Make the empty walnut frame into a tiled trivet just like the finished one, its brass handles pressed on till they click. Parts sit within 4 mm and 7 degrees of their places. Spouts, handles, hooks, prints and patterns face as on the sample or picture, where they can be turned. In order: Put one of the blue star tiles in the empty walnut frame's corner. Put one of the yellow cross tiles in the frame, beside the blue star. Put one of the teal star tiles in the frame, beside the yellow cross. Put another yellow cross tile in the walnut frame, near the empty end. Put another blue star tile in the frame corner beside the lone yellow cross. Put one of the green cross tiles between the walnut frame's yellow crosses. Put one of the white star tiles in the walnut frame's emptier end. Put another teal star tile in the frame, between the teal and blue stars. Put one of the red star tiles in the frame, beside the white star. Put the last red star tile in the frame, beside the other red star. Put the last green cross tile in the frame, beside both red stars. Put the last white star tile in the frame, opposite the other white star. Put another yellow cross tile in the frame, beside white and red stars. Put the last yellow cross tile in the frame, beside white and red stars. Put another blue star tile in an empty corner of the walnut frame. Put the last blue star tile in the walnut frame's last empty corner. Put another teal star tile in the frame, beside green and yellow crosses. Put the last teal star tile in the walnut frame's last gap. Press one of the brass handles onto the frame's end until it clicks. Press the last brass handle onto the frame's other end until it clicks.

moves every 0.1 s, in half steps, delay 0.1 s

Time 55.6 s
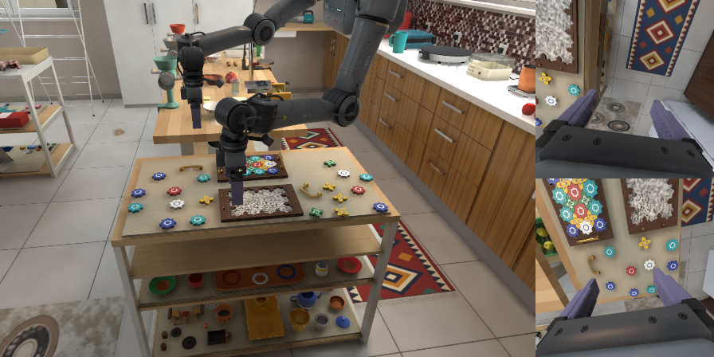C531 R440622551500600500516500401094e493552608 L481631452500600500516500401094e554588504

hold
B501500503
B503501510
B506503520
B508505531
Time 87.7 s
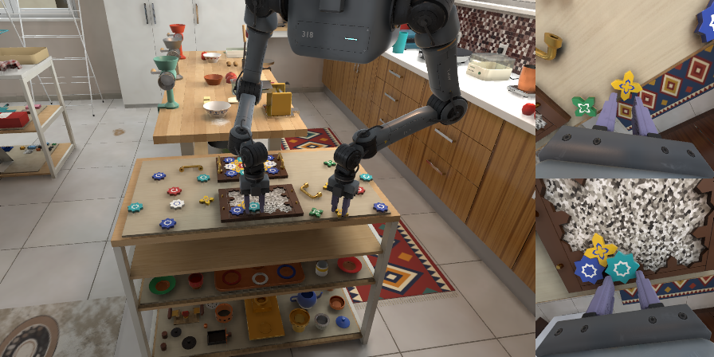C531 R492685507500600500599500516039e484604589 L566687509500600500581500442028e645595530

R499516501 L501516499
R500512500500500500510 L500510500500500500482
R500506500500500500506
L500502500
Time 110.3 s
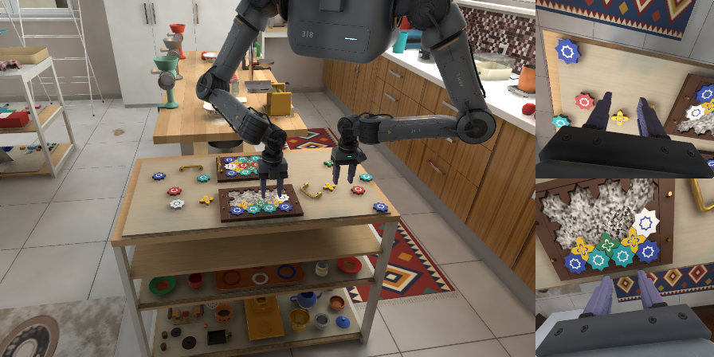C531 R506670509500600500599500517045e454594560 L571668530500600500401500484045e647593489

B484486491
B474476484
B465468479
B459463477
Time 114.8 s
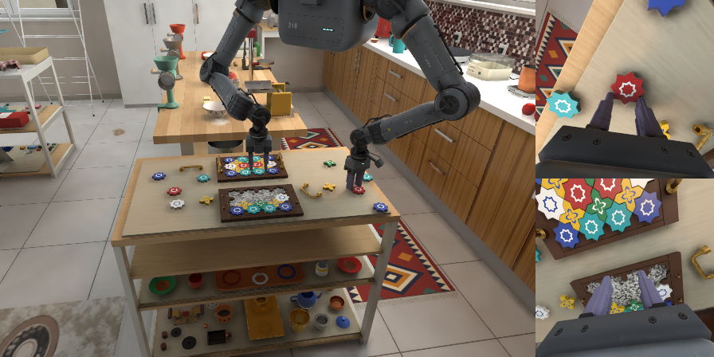C531 R494670555500600500600500506045e448594612 L589690556500600500418500443039e637581501

R447506492500468500500e444458486 L469458490500504500500
R429508491500454500500e439452495 L439454484500508500500
R416510490500446500500e449456505 L407470479500514500500
R418512491500442500500e458460510 L389490476500518500500
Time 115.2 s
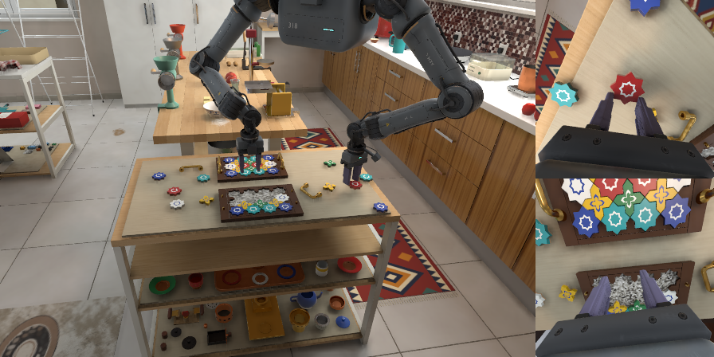C531 R484671553500600500596500529052e438586610 L582681554500600500416500445039e637579499

R419510493500442500500 L380500470501518499500
R420510491500442500500 L380500470501518499500
R422510490500440500500e476476508 L380500470500518500500
R425510490500440500500 L381500469499518499500
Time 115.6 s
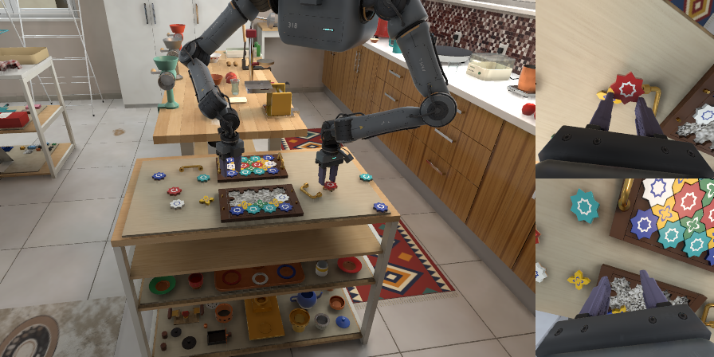C531 R466674551500600500575500567052e430578611 L557680548500600501410500457039e626592509

R425510490500440500500 L381500469499518499500
R422510490500440500500 L380500470500518500500
R422510490500442500500 L380500470500518500500
R422510490500442500500 L382498472500518500500
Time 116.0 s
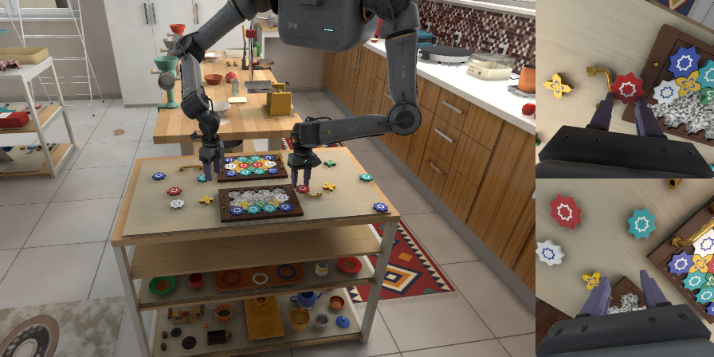C531 R449676549500600500538500593052e425573611 L531680542500600501405500469039e603602516

R420510491500442500500 L389500473499516501500
R419512490500442500500 L403504475499514501500
R420514489500444500500 L436510481500510500500
R426518491500448500500 L466514490500506500500
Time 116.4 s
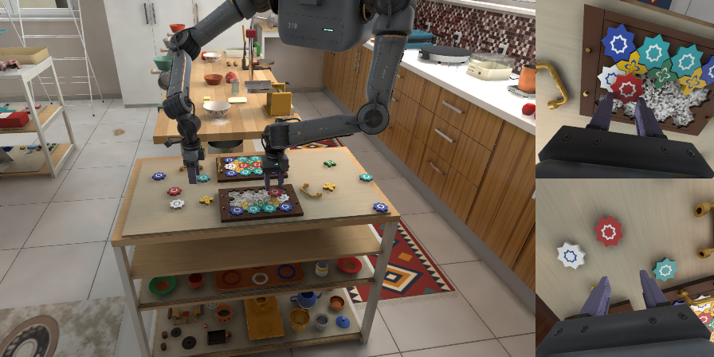C531 R431679547500600501495499600052e422568608 L506681536500600500402500481039e580601516

R450522495500464500500 L489512498
R473524497499480501500
R490518499
hold
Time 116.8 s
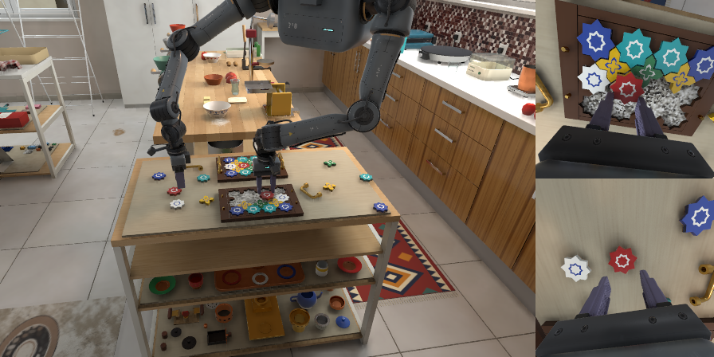C531 R419683546500600500467500594052e423567604 L502683535500600500401500484039e575599515

hold
hold
R501508501 L500504500
R501518501 L499510501
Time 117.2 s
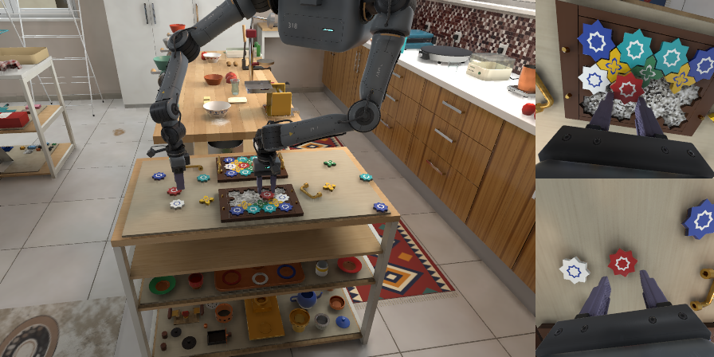C531 R419684546499600500467500594052e423568603 L502683535500600500401500484039e575599515

R501522501 L499516501
R500520500 L500518500
R499516501 L499514499
R500512500500500500482 L500510500500500500510
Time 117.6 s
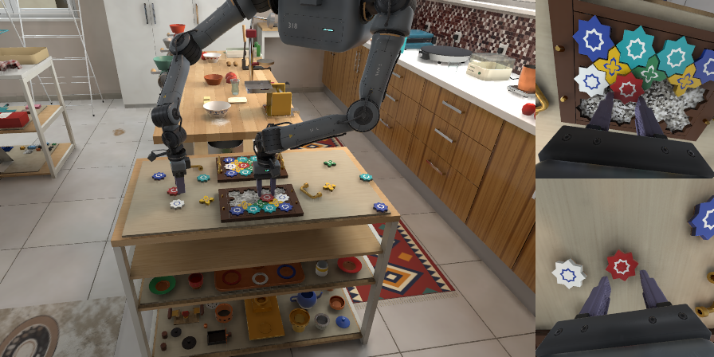C531 R419689546499600500467500594052e425570602 L502687535500600500401500484039e574599515

L500506500500500500506
R500502500
L500500500
hold
